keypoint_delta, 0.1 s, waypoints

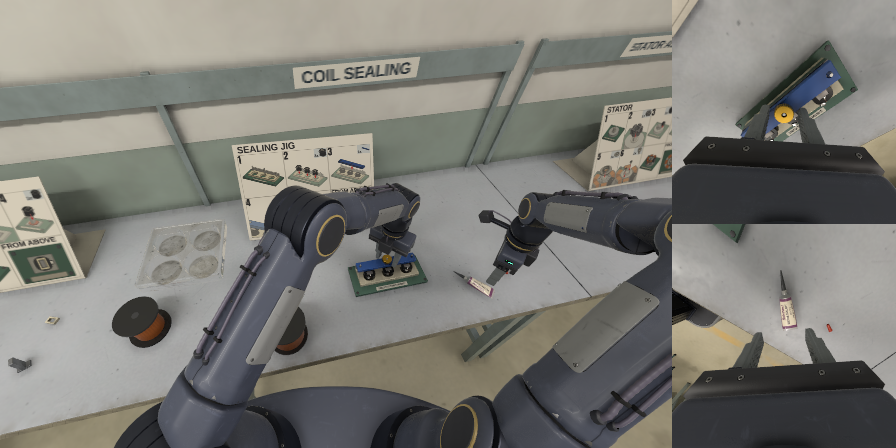R 412 634 392, 0 100 0, 60 0 80, 60. L 145 678 462, 0 100 -1, 83 0 -56, 41. Base. Head 0 49. Camera 741, 0 75 66, 100 0 0

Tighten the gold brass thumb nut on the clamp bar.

R500500500499500501501500499 L501500500494500502503499498 B500500500 E499500
